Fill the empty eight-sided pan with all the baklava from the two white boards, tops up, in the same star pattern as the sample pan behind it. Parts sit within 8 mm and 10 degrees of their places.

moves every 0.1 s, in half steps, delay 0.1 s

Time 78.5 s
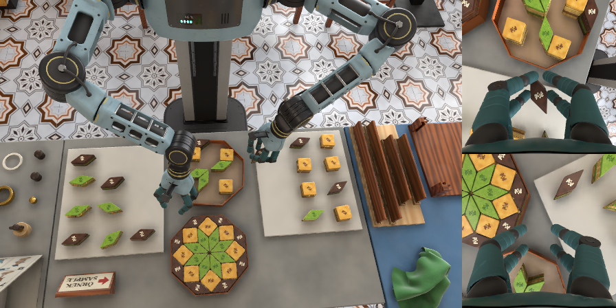C565 R471741318486592464407500536036t519474631i519526631m481527631r481474631e415661368 L531739358464592487465500594005t519513628i519492627m481479631r481520631e609657408

R401502418500546500500 L437502424498454500500
R405504417500546500500 L439502426496454500500
R409504421498544502500 L441504430498456502500
R426504437498536502500 L452504444498464502500
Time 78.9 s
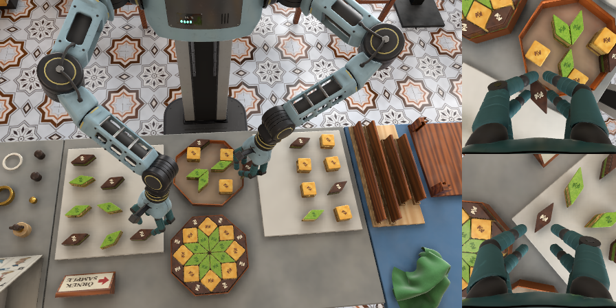C565 R456742304478593469419500559036t519474631i519526631m481527631r481474631e414663369 L522739345469593478443500582005t519513628i519492627m481479631r481520631e600658396

R446502456498526502500 L464504457498474500500
R469502475498516500500 L481502477498484500500
hold
hold
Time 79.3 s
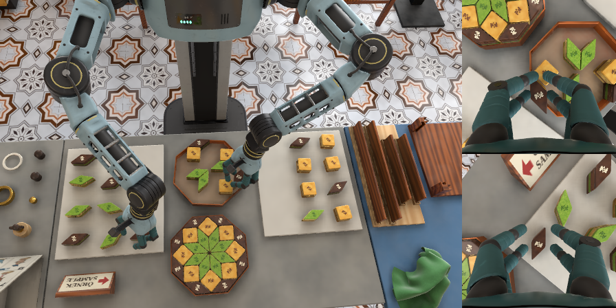C565 R447743296473592473429500570036t519474631i519526631m481527631r481474631e417665368 L516740338472592474431500573005t519513628i519492627m481479631r481520631e592660390

hold
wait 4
R502498504
hold
hold
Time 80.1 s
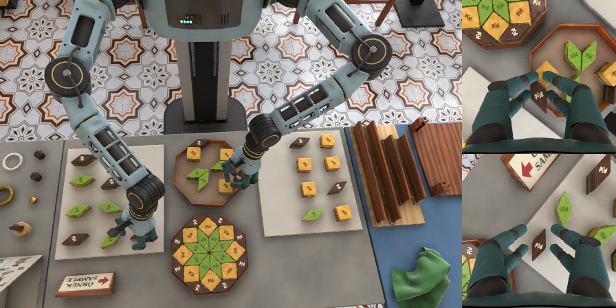C565 R447743296473592472429500571036t519474631i519526631m481527631r481474631e417665368 L516740338472592473431500572005t519513628i519492627m481479631r481520631e592660390

hold
Rt500499500i500501500r500499500
R500504502 L500504504498498500500
R500512502 L500512504498496500500
R500522502 L500528504500496500500
R500528504 L500540504
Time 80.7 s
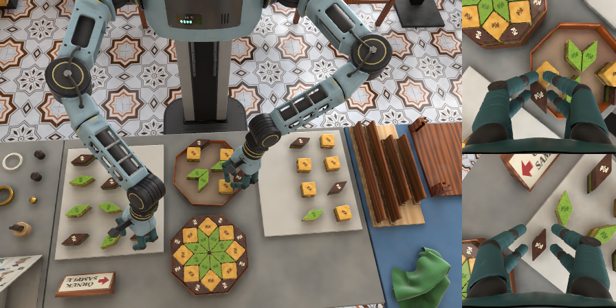C565 R447744296473592472429500571037t519473631i519526631m481527631r481473631e418665368 L516741338472592473430500572005t519513628i519492627m481479631r481520631e592660390

R500526504 L500544504
R500522502 L500540502
R500514502 L500528502
R500510502t500506500i500495500m500494500r500506500 L500518502i500499500m500512496
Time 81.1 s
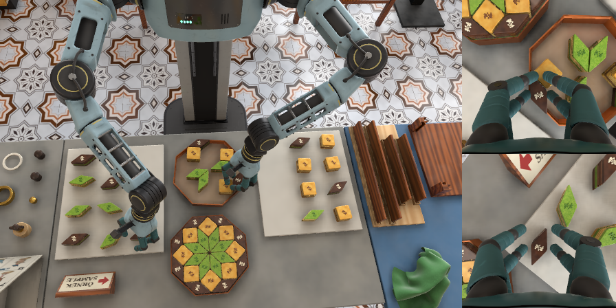C565 R447748296473592472429500571037t519473631i519527631m481527631r481473631e419668368 L516747338472592473430500571005t519513628i519492627m481479631r481520631e591664389

R500506502t500512500i500489500m500488500r500512500 L500508502t500503501i500495501m500508497r500492497
R500504502i500489500 L500504504t500509502i500488503m500501499r500500499
Rt500503499i500496499m500496499r500504499 Lt500512503i500484504m500495500r500505500
Rt500502498i500495498m500492497r500508497 Lt500510502i500486503m500495500r500506500
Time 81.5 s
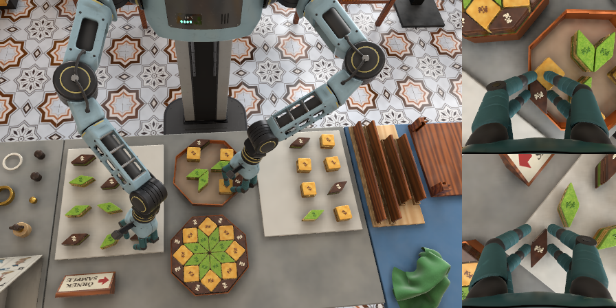C565 R447750296473592472429500571020t519483631i519519631m481521632r481479632e420669368 L517750338472592473430500571012t519516629i519488628m481479631r481521631e590665389

R498492502t500503497i500492496m500488495r500512495 L500494502m500495500r500505500
R498480502t500504498 L500484500m500497500r500503500
R498462502m500488496r500512496 L500470500m500499500r500501500
R502450506 L502460502500498500500
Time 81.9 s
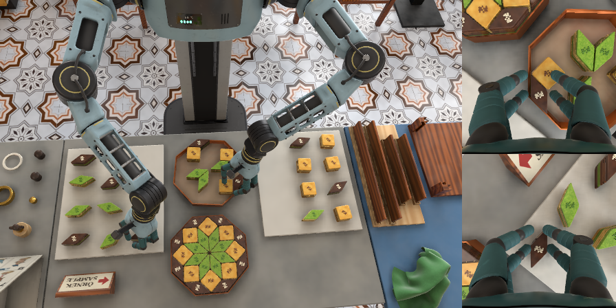C565 R447749296473592472429500571010t519486629i519512628m481520631r481479631e419668368 L517749338472592473429500571034t519525631i519475631m481474631r481526631e591665389

R512448512i500499500e496470494 L520462497498492500500
R531456517 L544468488500484500500t500506500i500494500m500494500r500505500
R551470528 L577478479500474500500t500508500i500492500m500493500r500507500
R571482537 L605486468500466500500e541480535
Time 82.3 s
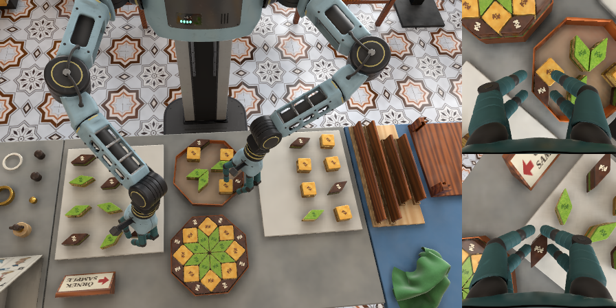C565 R449741297473592472429501571007t519487628i519509627m481520631r481479631e417664368 L519744337473592471427500568037t519527631i519474631m481473631r481527631e593662391

R582488543 L623490465500460500500e544484540
R588492547 L631494463500458498500
R588494549 L633494463500456498500
R588496549500502500500 L631496463500456498500
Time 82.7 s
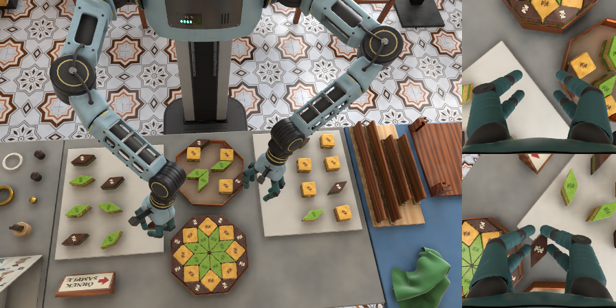C565 R461739303473592472429500571006t519487628i519509627m481520631r481479631e422662367 L537742332479592467415500552050t519533631i519467631m481467631r481533631e600659397

R588498547 L631496463500456500500
R588498547 L631498463498456500500
R588500547 L633498463498456498500
R586500547 L633500463498456498500
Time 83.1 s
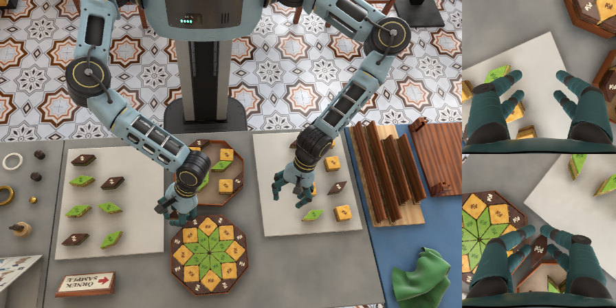C565 R475739311472592472430500571006t519487628i519509627m481520631r481479631e430663366 L559741325488592463405499530051t519533631i519467631m481467631r481533631e605659403

R586502547500502500500 L633500463500456498500
R586502547 L631502465500456498500e500500500
R584504547 L629502465500456498500e496500494
R582504545 L623502467498458498500e491500486
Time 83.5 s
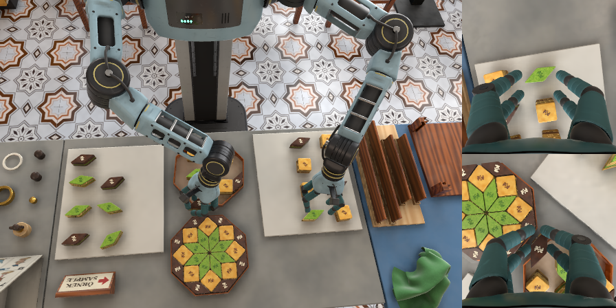C565 R490739318472592472430500572006t519487628i519509627m481520631r481479631e440664367 L581742319497592461400500506051t519533631i519467631m481467631r481533631e607660406

R565504538 L599502474500466498500e489506484
R547502528 L571502481500474498500
R527502517 L540500491
hold
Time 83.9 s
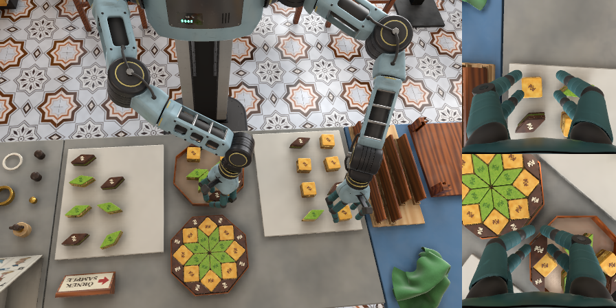C565 R501740324471592472430500572006t519487628i519509627m481520631r481479631e450666369 L599743314505592462401500485051t519533631i519467631m481467631r481533631e606660405

hold
hold
L498498502
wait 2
R496498502
hold
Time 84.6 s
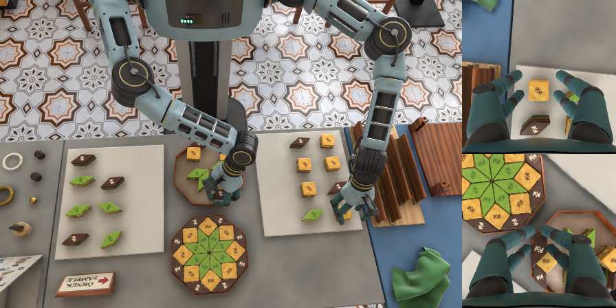C565 R503740325472592472430500572006t519487628i519509627m481520631r481479631e451666370 L602743313507592462402500482051t519533631i519467631m481467631r481533631e606660404

R494498502 L496496502
hold
hold
hold
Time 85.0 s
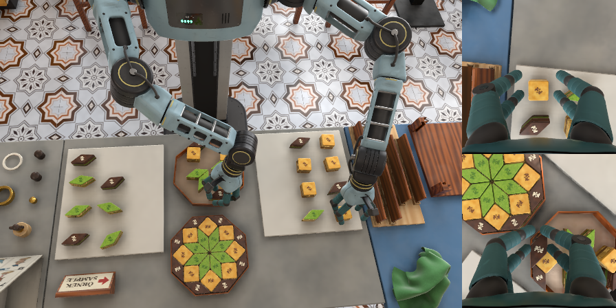C565 R503740325472592472430500572006t519487628i519509627m481520631r481479631e451666370 L601743313507592462402500482051t519533631i519467631m481467631r481533631e606660404

hold
R500504502 L500506502
R500512504 L500512500
R500528504 L500522500
R498540504 L498526502
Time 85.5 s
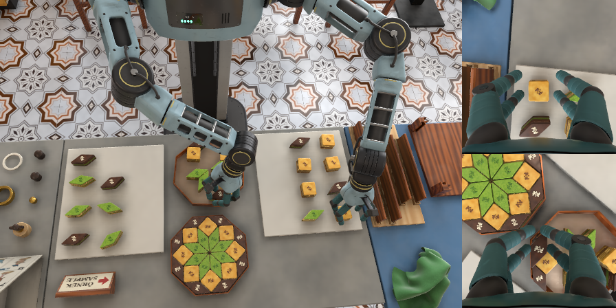C565 R503741325472592472430500572006t519487628i519509627m481520631r481479631e451667370 L602744313507592462402500482051t519533631i519467631m481467631r481533631e606661404

R498544502 L498526502
R498540504 L498522502
R498526502 L498516502
R498516502 Lt500494500i500506500m500506500r500494500
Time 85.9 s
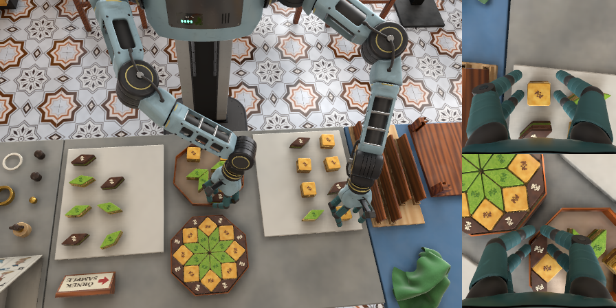C565 R503748325472592473430500572006t519487628i519509627m481520631r481479631e453670371 L602748313507592462402500482051t519533631i519467631m481467631r481533631e605662403

R498508502t500497501i500504501m500492497r500508497 L496506502t500488500i500512500m500512500r500488500
Rt500491502i500511503m500500499r500500499 Lt500491500i500509500m500508500r500491500
Rt500488502i500516503m500505500r500495500 Lt500496499i500506499m500506499r500494499
Rt500490502i500514503m500506501 Lt500497498i500508497m500510497r500490497
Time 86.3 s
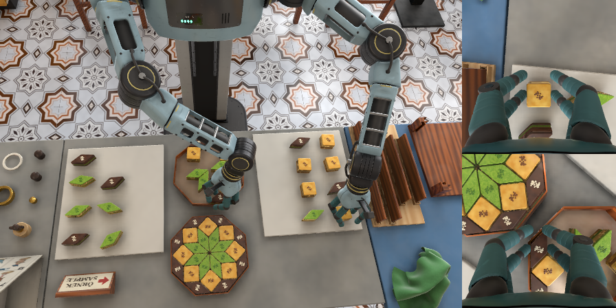C565 R503750325472592472430500572017t519482630i519515629m481521631r481478631e454671372 L602750313507592462402500482032t519524631i519475631m481472631r481527631e604663402

R498492502m500506501r500495501 L498490502t500495498i500510497m500514497r500487497
R498484502i500504501m500503501r500498501 L498478502m500513497r500487497
R498470502m500501500r500499500 L498460502498500500500m500513497
R494462500 L494450504t500499500
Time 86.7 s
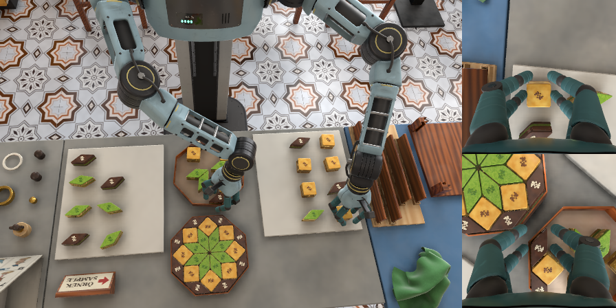C565 R503749325472592472430500572035t519474631i519526631m481527632r481474631e454671372 L602748313507592462402500482019t519520629i519484628m481473631r481527631e604663403

R474462495 L476450507500496500500
R448468488502498500500 L450456510500492500500
R413478475 L412470515500486500500
R383486466 L383480518500482500500
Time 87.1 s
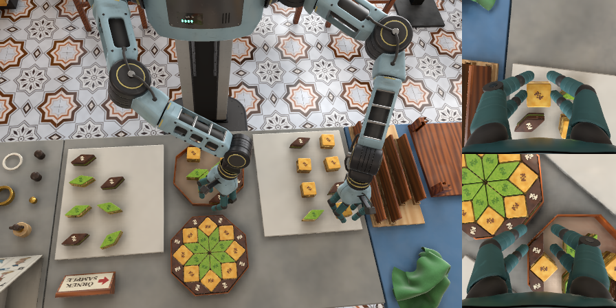C565 R499743324472592472430500571035t519474631i519526631m481526631r481474631e449668369 L597741314508592462402500480018t519519629i519485628m481473631r481527631e606660404

R362490461 L363488521500478500500
R354492459500500500500 L357490523500476500500e464494453
R354494457 L355494523500476500500
R354496457 L355494525500476500500
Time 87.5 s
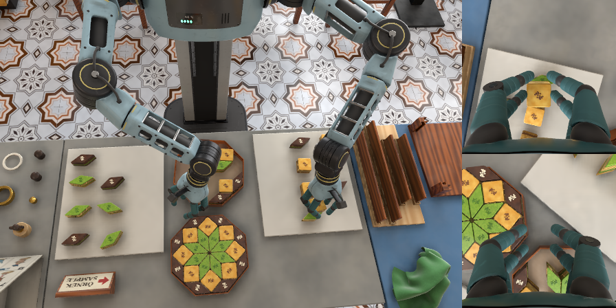C565 R478742317473592472429500571035t519474631i519526631m481526631r481474631e432664366 L576739317513592463405500468017t519519629i519485628m481473631r481527631e604658401

R354498459 L355496525500476500500
R354496459500498500500 L355496525500476500500
R354498459 L353498525500478502500
R352498457 L355500523500478502500e408510435
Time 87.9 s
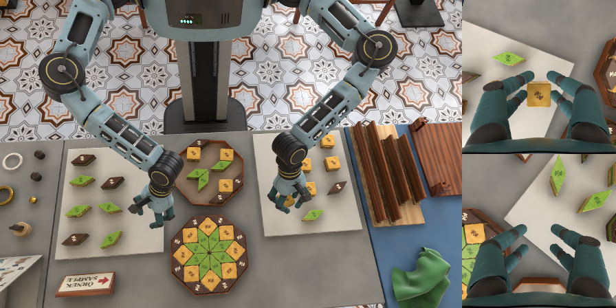C565 R454741310473592472429500570035t519474631i519526631m481526631r481474631e415662368 L553738320518592465410500456017t519519629i519485628m481473631r481527631e595659392

R352500457 L355500525500478500500e400514440
R354500457 L355500523500476500500e394514446
R354502457 L355502525500476500500
R356502459 L355504525500476500500
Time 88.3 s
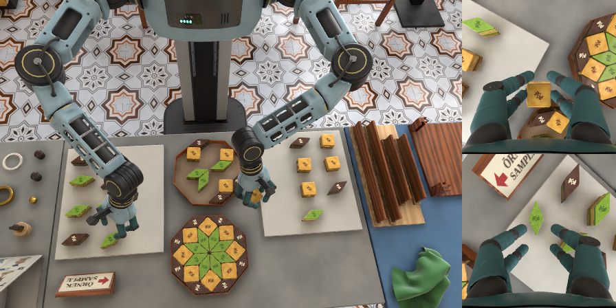C565 R431742302473592472429500570035t519474631i519526631m481526631r481474631e403661373 L529739324522592468417500444017t519519629i519485628m481473631r481527631e580661382

R358502459 L357504527500478500500
R364504461498498502500 L365504525498478502500
R389502468 L391502522498482502500
R419500479 L421502517498488502500
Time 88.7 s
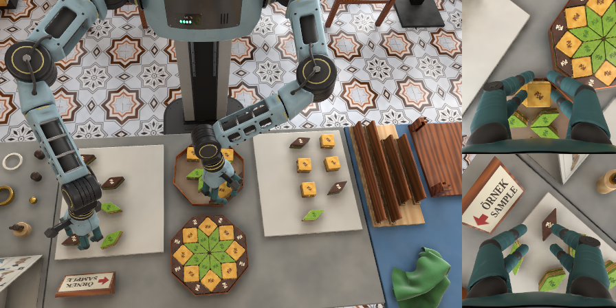C565 R408743295473592473428500570035t519474631i519526631m481526631r481474631e397662376 L507740327526592471425501434017t519519629i519485628m481473631r481527631e560665376

R456498490 L454500512
L480500507
L494498502500498500500
R500498502500500500500 L500498502
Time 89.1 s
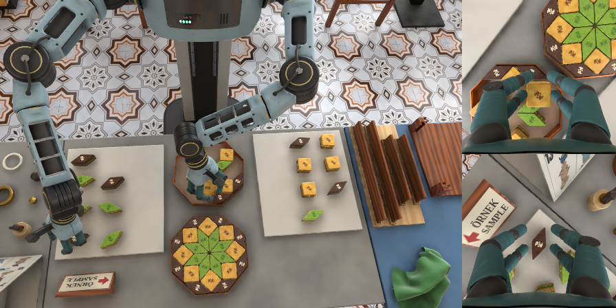C565 R400743293473592472428500569035t519474631i519526631m481526631r481474631e395663377 L499740329527592472428500431017t519519629i519485628m481473631r481527631e551666376

hold
hold
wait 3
R506496502 L506500502
R506496504
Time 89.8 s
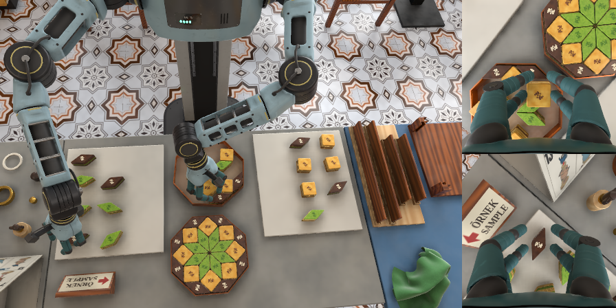C565 R400743292473592472428500569035t519474631i519526631m481526631r481474631e395663377 L499740329528592472428500431017t519519629i519485628m481473631r481527631e550666376

R506496504 L506500502
hold
hold
hold
